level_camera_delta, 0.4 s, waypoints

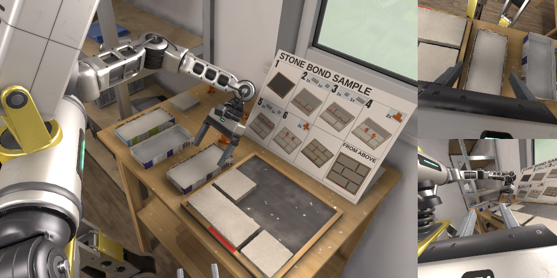R -20 582 283, -15 -16 98, 99 0 15, 52. L 1 668 699, -49 77 -41, -65 0 76, 102. Base. Camera 726, 0 66 75, 100 0 0

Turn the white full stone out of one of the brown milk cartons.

R500500500 L498537502500500500500 B500500500
